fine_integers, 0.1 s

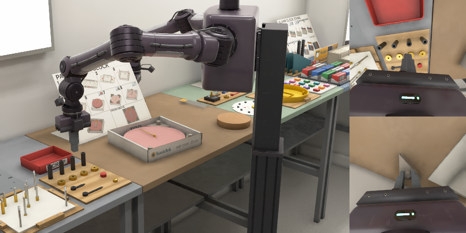R 543 -502 46, -1 1 -100, -7 100 1, 17. L 543 282 102, 0 0 -100, -68 -74 0, 0. Base. Camera -104 1829 802, 18 -93 -33, -98 -19 1
54306,-50152,4638,1036,-31349,-93,1742,54267,28164,10221,-29240,11426,-6,0,0,0,0

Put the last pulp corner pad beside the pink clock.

53797,-49775,8349,1166,-31364,-100,0,54257,28178,10237,-29240,11423,-11,0,6,1,-2
